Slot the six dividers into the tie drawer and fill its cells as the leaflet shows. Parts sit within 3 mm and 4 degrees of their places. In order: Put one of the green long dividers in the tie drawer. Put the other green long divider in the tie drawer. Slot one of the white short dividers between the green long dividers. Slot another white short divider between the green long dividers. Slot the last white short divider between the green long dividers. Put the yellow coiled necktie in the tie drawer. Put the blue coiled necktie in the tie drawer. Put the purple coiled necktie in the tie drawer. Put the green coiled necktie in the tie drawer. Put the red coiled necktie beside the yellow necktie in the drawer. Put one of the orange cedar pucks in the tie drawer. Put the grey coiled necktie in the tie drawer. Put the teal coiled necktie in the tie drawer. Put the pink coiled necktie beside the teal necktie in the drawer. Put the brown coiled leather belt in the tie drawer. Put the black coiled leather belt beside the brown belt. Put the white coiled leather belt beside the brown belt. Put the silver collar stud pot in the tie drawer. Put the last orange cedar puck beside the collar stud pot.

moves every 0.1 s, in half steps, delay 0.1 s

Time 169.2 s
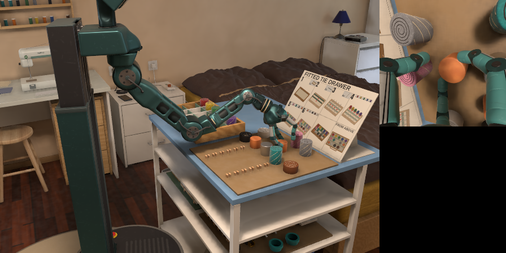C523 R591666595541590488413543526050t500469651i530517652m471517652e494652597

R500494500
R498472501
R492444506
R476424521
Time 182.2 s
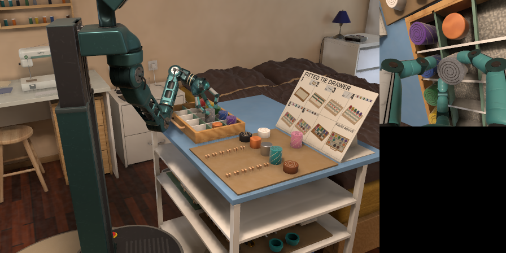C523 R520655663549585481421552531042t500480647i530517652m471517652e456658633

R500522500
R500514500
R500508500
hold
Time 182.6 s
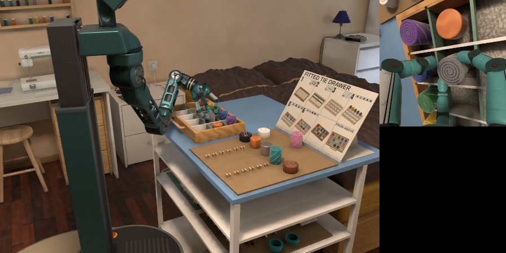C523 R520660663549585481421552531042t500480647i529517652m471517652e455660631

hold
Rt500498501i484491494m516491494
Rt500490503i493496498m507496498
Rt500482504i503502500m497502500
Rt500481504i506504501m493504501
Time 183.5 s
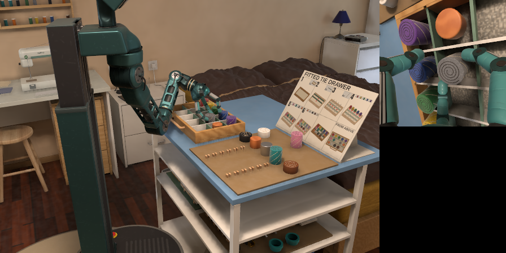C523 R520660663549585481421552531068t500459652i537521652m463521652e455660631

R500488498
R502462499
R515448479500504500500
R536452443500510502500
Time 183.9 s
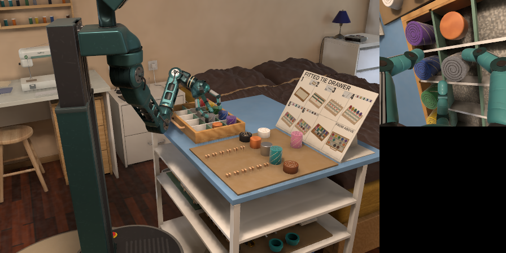C523 R520655662549585481421552531068t500459652i537521652m463521652e456659632

R554470414501516502500
R564486398501520502500
R567496393501520504500
R568500391501520504500
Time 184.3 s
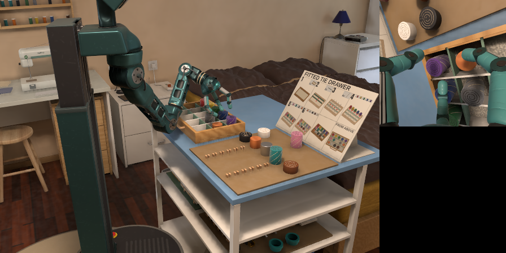C523 R534649640543587475424550543068t500459652i537521652m463521652e468658627

R570500391501520502500
R570502391502520500500
R567502393501520502500
R567502393501520502500
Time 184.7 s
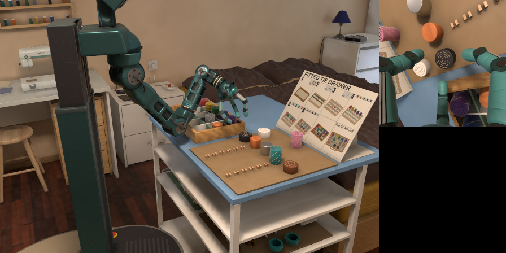C523 R547649620538588471430547553068t500459652i537521652m463521652e476657620

R569502393501520502500
R567502393502520500500
R568502391502520500500
R568502391502520500500
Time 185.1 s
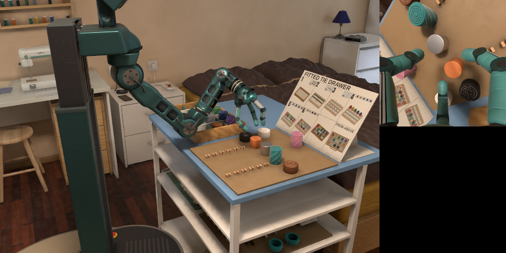C523 R561649596531589467438545564068t500459652i537521652m463521652e487653610

R566506397502520500500
R562512406502518500500
R550520422502514500500
R534528446502510500500
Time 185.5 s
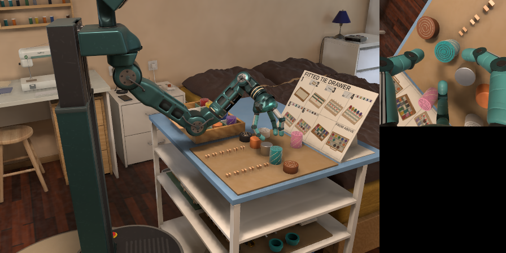C523 R575650574524590465447543573068t500459652i537521652m463521652e498647599

R520526470
R509514490
hold
hold
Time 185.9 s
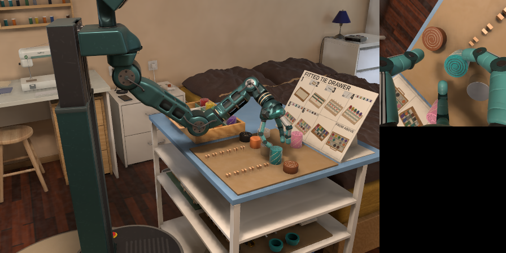C523 R578654568523591465449542575068t500459652i537521652m463521652e500645595

hold
hold
R500514502500502500500
R500526502
R500532502
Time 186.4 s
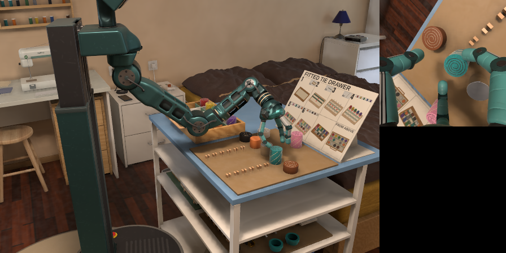C523 R578655569523591465449542575068t500459652i537521652m463521652e500645595

R500530500
R500524500
R500516500
hold
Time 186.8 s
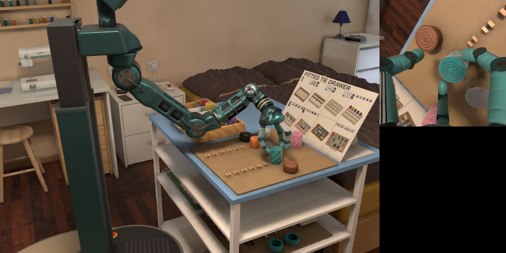C523 R578661569523591465450542575068t500459652i537521652m463521652e498647595

R500504500
R500502500500500498500
hold
hold
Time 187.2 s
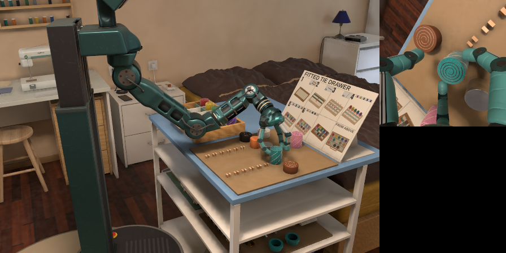C523 R578662569523591465450542575068t500459652i537521652m463521652e497648595

R500504498t500503500i498499500m502499500
R500506498t500508500i493496500m507496500
R500506500500500502500t500511500i490494500m510494500
R500502500t500503499i495497499m505497499
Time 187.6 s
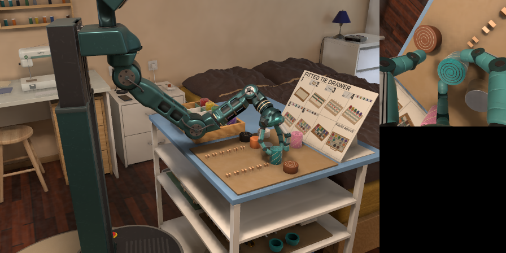C523 R578662569524591465450542576058t500464652i533519652m467519652e497648595

Rt500508498i489494497m511494497
R500502500t500511496i483490493m517490493
Rt500512496i482489493m518489493
R500496500
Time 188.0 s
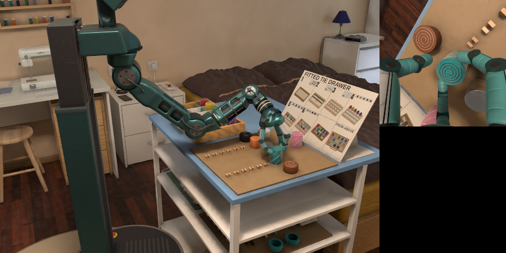C523 R578662569523591465450542575045t500476649i529517652m471517652e497648595

R500470502
R499442506500498500500
R489418520500496500500
R476406539500492500500
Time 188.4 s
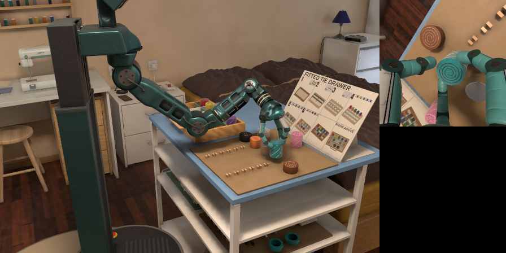C523 R577651571524591465449542575042t500480648i529517652m471517652e500644596

R461420569500486500500
R446448594500480500500
R438474611500476500500
R435492616500476502500
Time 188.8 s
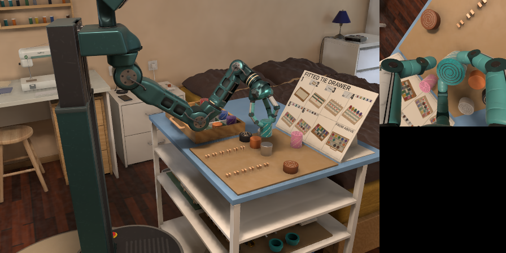C523 R567637589529590469439543567042t500480648i529517652m471517652e498644606

R435502616500476502500
R435504614500476502500
R433506615500474502500
R433504615500474502500
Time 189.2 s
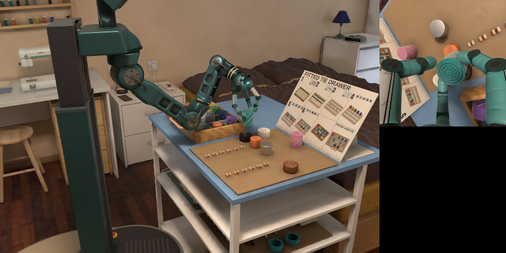C523 R555637611534590473429543556042t500480648i529517652m471517652e491648616

R435504616501476502500
R435504616502476500500
R435504614500476500500
R435502614500476500500
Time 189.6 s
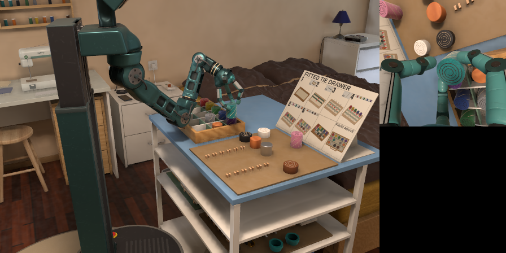C523 R540638636538590480420543542042t500480648i529517652m471517652e480650628

R435502614501476502500
R435502614501474502500
R437502614500474500500
R435502614500474500500
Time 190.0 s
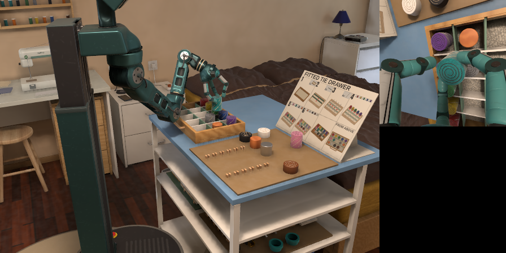C523 R526638661541590487413543526042t500480648i529517652m471517652e469648639

R435506614502476500500
R438510613502476500500
R442522603502476500500
R450534589502480500500
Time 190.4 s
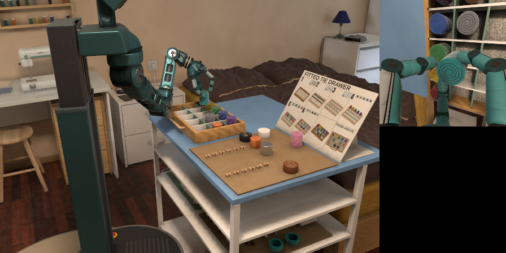C523 R512639686542590495410543510042t500480648i529517652m471517652e458645648

R465544559502486500500
R482548533502492500500
R493532513
hold
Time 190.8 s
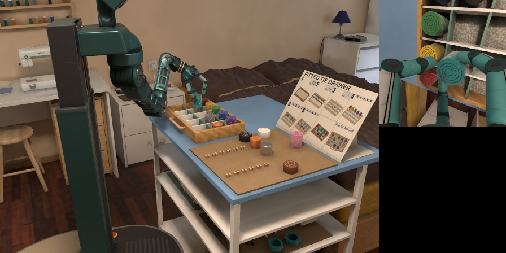C523 R506648697543590499410543502042t500480648i529517652m471517652e452646649

hold
R502514500499500504500
R502530500497500505500
R500542498
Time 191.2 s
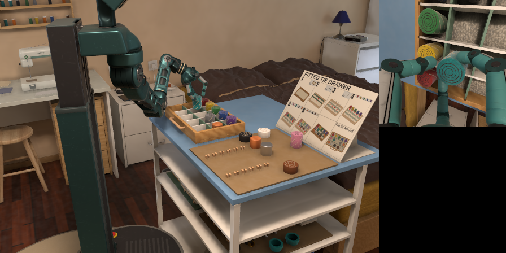C523 R506650698541591498409541502042t500480648i529517652m471517652e452646649

R500548498500500502500
R500544500
R500534500
R500522500
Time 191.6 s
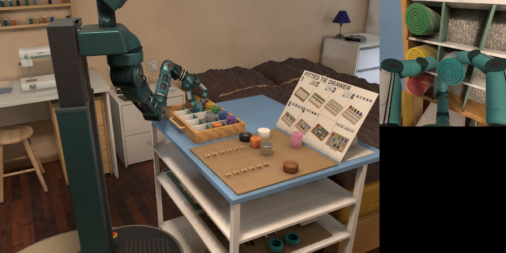C523 R506659697540592498408540502042t500480648i529517652m471517652e452650646

R500514500
R500508500
hold
hold
Rt500498501i485491494m515491494
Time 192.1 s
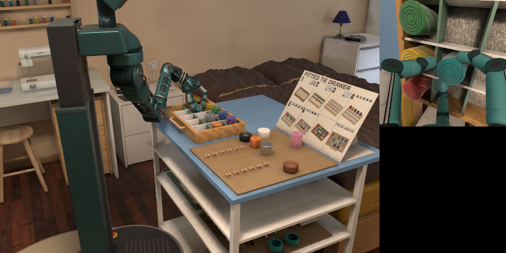C523 R506661697540592498408540502042t500480648i529517652m471517652e451651644

Rt500490503i493496498m507496498
Rt500482504i503502500m497502500
Rt500482504i507504501m493504501
Rt500488502i507504501m493504501
hold
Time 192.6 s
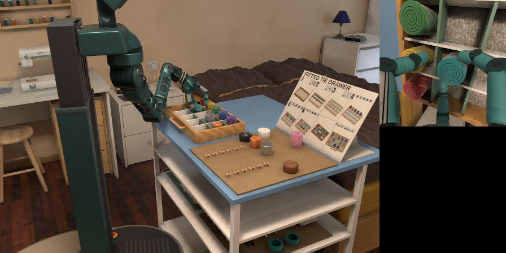C523 R506661697540592498408540502057t500463652i532519652m468518652e451651644

Ri502501500m498501500
hold
R500486500
R502460499
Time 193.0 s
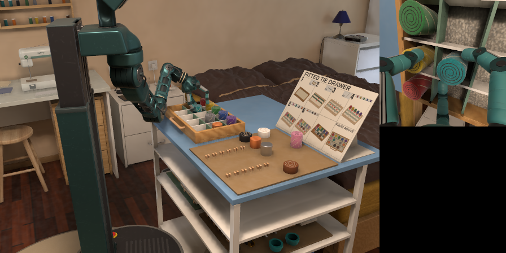C523 R506661697540592498408540501068t500458653i537521653m464521653e451650645

R518446484
R548448456500504500500
R574462433500506498500
R589482421499506496500
